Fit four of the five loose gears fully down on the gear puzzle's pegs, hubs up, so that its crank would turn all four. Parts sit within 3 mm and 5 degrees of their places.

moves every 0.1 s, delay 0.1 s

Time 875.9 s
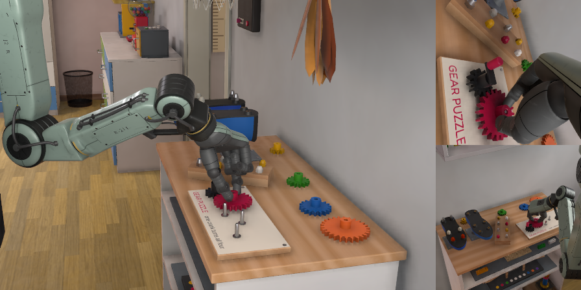C519 R515618519528595485552498585006t521540648i521575649m508554576r486552568e411592523

hold
hold
R500501500t501506499i501494499
Rt501500500i500499500
Rt500499500i500501500
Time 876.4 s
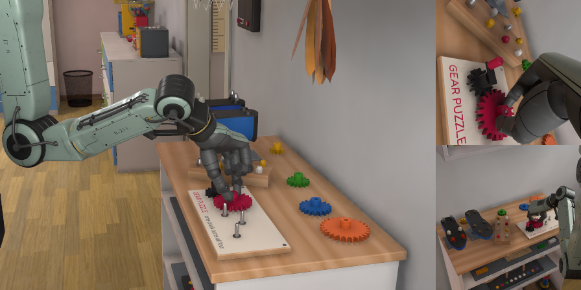C519 R515619519528595485552498585006t521540648i521575649m508554576r486552568e410592523

hold
R500499500t500499500i500501500
R500498500
R500497500t500494500i499505500m500500501r500500501
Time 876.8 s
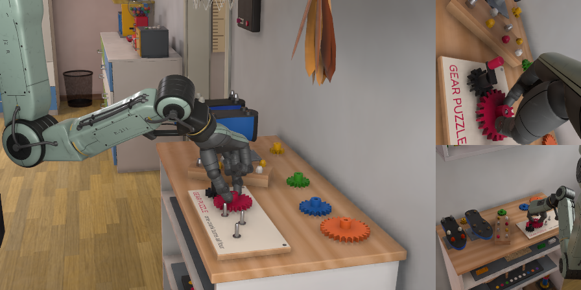C519 R515619519528595485552498585009t520538648i521577649m508554576r486552568e410592523

R500497500t500489500i499509500m500499506r500498505
R500496500m500498509r500499506
R500494500t499494501i499505501m500498509r500499506
R501488502i499501501m499500507r500499506
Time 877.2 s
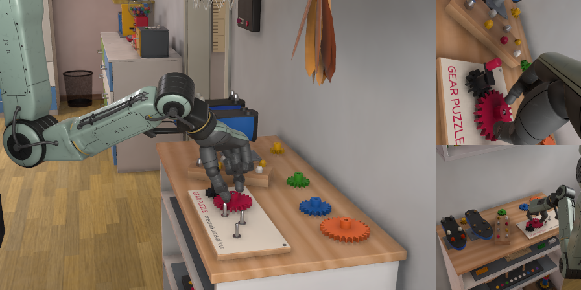C519 R515617519528595485552498585021t520528648i520585649m508553581r486551572e411592523

R503482507500499500500r500498505
R510482521500495500500t500499500r500498504
R516485534500492501500m500500502
R520487542500491501500
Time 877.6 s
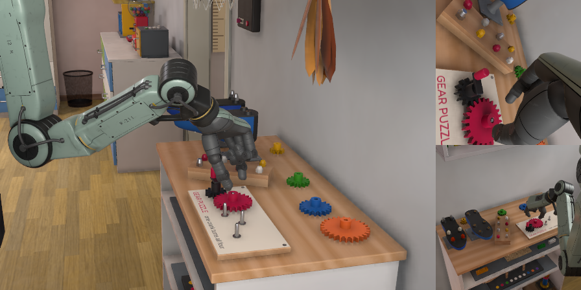C519 R516612521528595485551498586024t519526649i520587650m508552588r486549578e415592522

R521489544500489501500
R521491544501488501500
R522492544501487501500
R523493544501486501500
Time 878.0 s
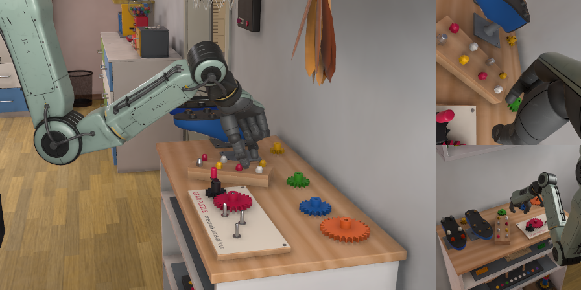C519 R525606540528595489537500593025t520525649i520587650m508552589r486548579e428590523

R524494544501486501500
R524495544501486501500
R524497545501485501500
R523499545501485501500
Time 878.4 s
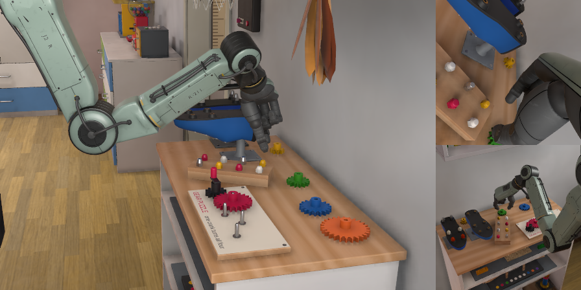C519 R536603563528596496514500599025t520525649i520587650m508552589r486548579e445585527

R522501545500486501500
R518504546500487501500
R514507548501487501500
R510509549501487500500
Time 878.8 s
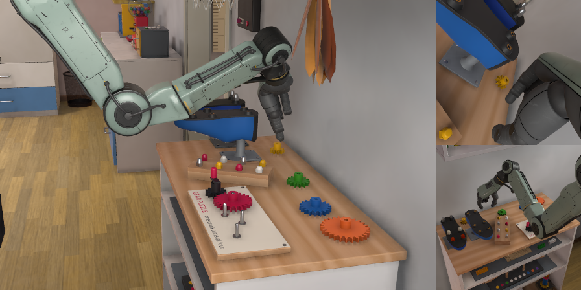C519 R546604584525597501493501600025t519525649i520587650m508552589r486548579e460577535

R506511548501488500500
R503512546501490500500
R501512542501492500500
R502510531501494500500
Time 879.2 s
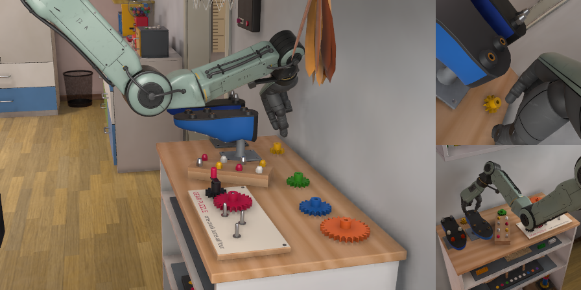C519 R548608605524597506475501597025t520525649i520587650m508552589r486548579e468569545

R502507519501496500500
R502504509
hold
hold
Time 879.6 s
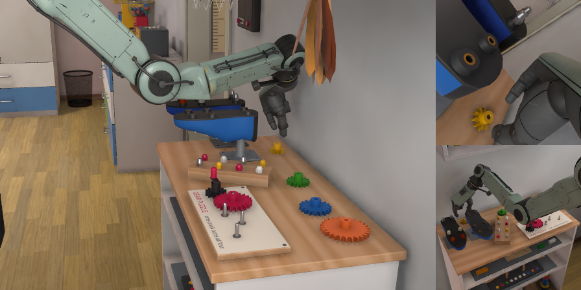C519 R549611615523597507468500595025t520525649i520587650m508552589r486548580e472565551

R500500499500500500500
R500501499t500503500i500497500
R500508499t500502500
R499515499t500506499i501493499m500501499r500500499
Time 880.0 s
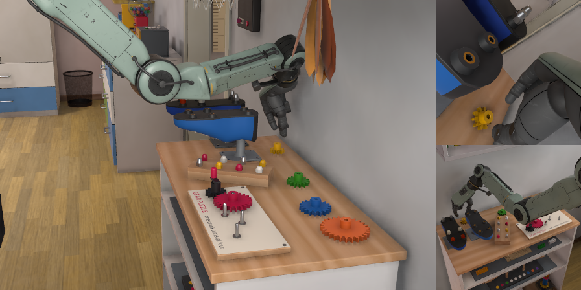C519 R549612615523597508468500595023t520527649i520585650m508552589r486548579e472565550

R499519499t500501500i500497500m500501500r500500501
R499520499t500502499i500497499r500501500
R500516500t501507499i501493499m500500499r500501498
R500511500t500501500i500501500m500500501r501500500
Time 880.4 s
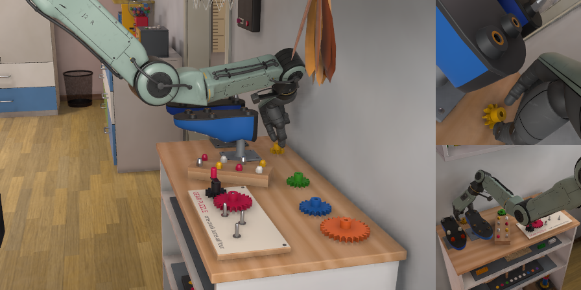C519 R549619615523597508468500595019t520529648i520582650m508553589r486548580e471566550

R500505500r500499501
hold
hold
R500500500t500501500i500499500
Rt499505500i500495500
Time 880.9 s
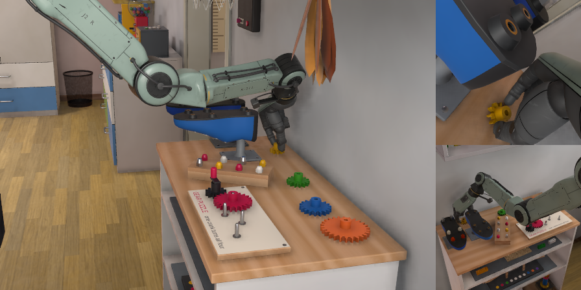C519 R549622615523597508468500595018t520531648i520582650m508553590r486548580e471566550

Rt500508500i501492500
Rt500510500i501490500
Rt500501500i500498500
Rt500504498i500495498m500500498r500501498
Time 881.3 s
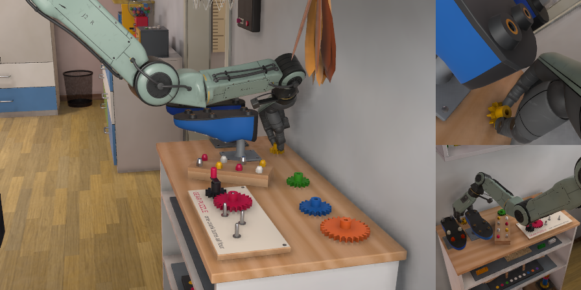C519 R549623615523597508468500595008t520537649i521575650m508553590r486548580e471566550

Rt501510496i501489496m500499496r500500496
Rt501514496i502487496
R500498500m500500496r500500496
R500491500m500500496r500500497
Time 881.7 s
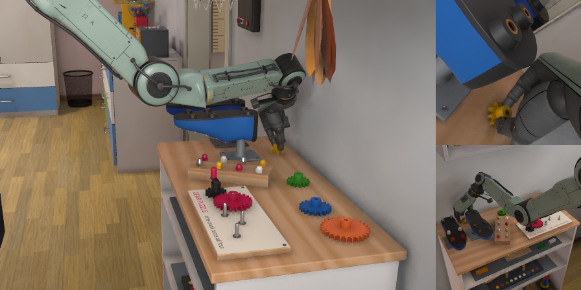C519 R549623615523597508468500595005t519538648i521573649m508552586r486548576e471566550

R499482498500501500500t502513497i502487496m500500496r500500497
R498471491500502500500m500500496r500501497
R496463482500504500500m500500496r500501497
R493464472500507500500
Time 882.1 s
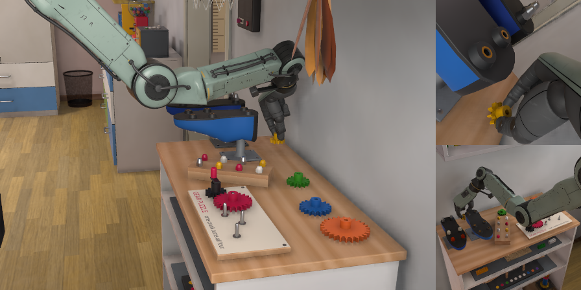C519 R548612612524597507471500596005t519539648i521574650m508552581r486549572e470567549

R492469464500509500500m500500497r500501497
R490475458500511501500
R489480455499512501500m500501497r500501498
R488486453499513501500
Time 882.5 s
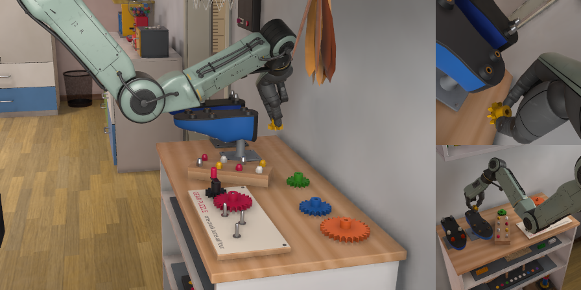C519 R545600598525597505483499599005t519539648i521574650m508553578r486550569e464573542

R487490452499514501500m500501499r500502499
R486494452500514501500
R485498452500515501500
R483504452499515501500
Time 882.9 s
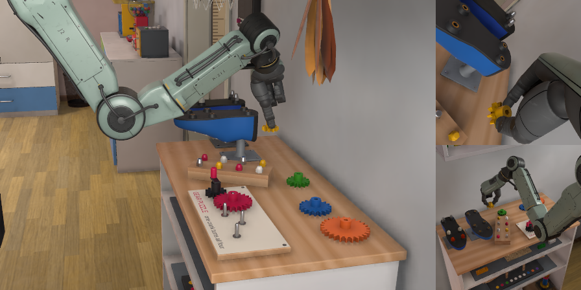C519 R540595577525597500503499600006t519539648i521574650m508554576r486552567e455580533

R481508453499515501500
R480511454499516501500
R480513454499516500500
R480513455499515500500
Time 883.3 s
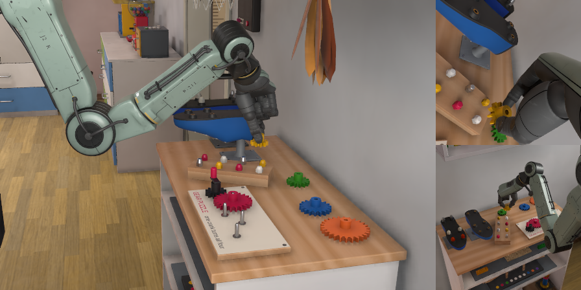C519 R530598554523597493530499596006t519539648i521574650m508554576r486552567e442586525

R480512455499515501500
R480511454499514501500
R480510454499513500500
R481509453499513500500
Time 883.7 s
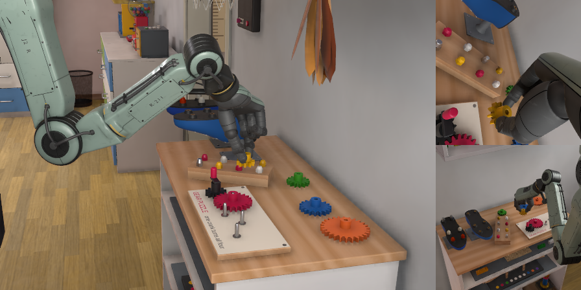C519 R523603536521597489547500588006t519539648i521574650m508554576r486552567e427590521

R481508453499513500500
R482509456499511501500
R484510460499509501500
R489510470499506500500
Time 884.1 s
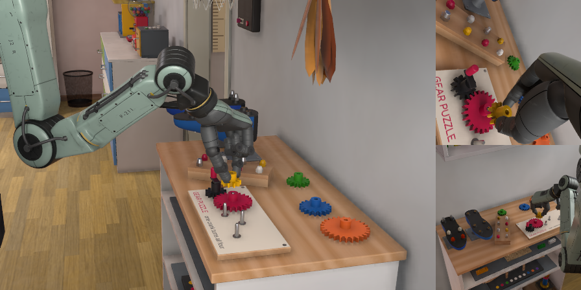C519 R514606516519597485563499578006t519539648i521574650m508554576r486552567e417592521

R493509481499504500500
R497506490
hold
hold
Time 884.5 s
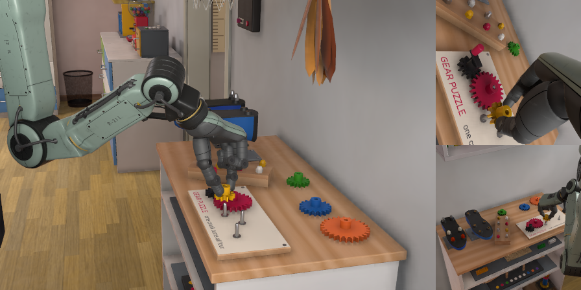C519 R511610506518597484568500574006t519539648i521574650m508554576r486552567e414592521

hold
R500500500500501501500
R500501500500503501500
R500503500500504500500
R500503500500504500500
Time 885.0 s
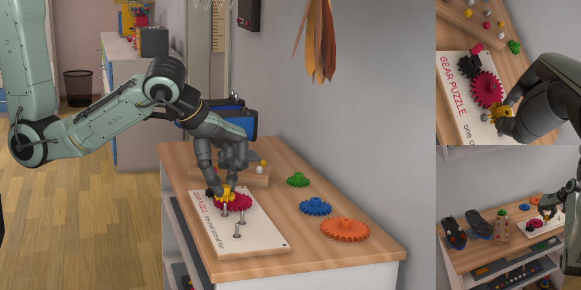C519 R511610506517597483569501572006t519539648i521574650m508554576r486552567e414592521

R500503500500504501500
R500503500500504501500
R500504500500503500500
R500505500
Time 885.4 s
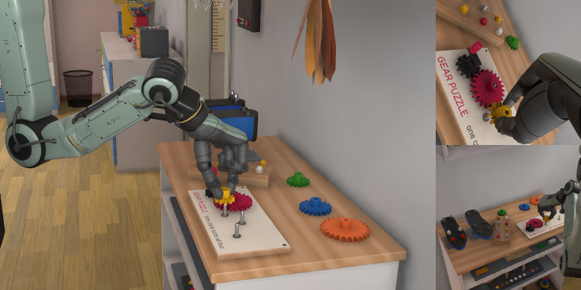C519 R511612506515597482574501568006t519539648i521574650m508554576r486552567e412592522

R500505500
R500505500
R500505500
R500505500
